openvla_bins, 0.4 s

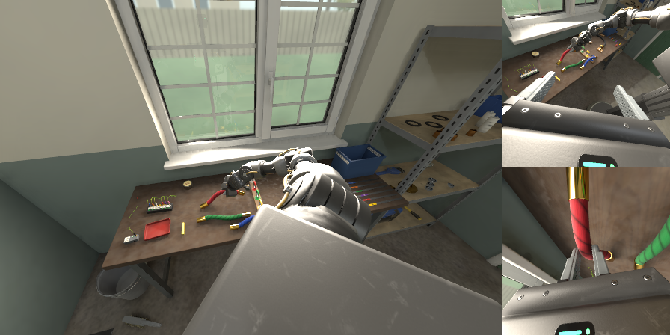R -151 134 966, -44 36 82, 14 93 -34, 23. L -461 147 277, 60 -3 80, 74 39 -54, 110. Camera 834, 0 -77 -64

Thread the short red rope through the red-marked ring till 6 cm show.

137 111 164 155 159 97 0 128 128 128 128 128 128 255
